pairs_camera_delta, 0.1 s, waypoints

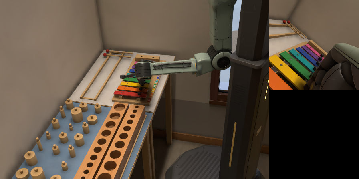R 43 -43 1732, 8 61 79, 6 -79 60, 0, tips 27 53 96, 23 58 149, 7 53 90, -13 48 80. Base. Camera 1814, -8 -80 -60

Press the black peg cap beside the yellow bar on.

rotation rx=-1.6 ry=+0.5 rz=-0.7 thumb thumb_x=+0 thumb_y=+0 thumb_z=+0 index index_x=+0 index_y=+0 index_z=+0 middle middle_x=+0 middle_y=-1 middle_z=+1 ring ring_x=+0 ring_y=+0 ring_z=+0 | base forward=+1 left=+0 turn_left=+0.0
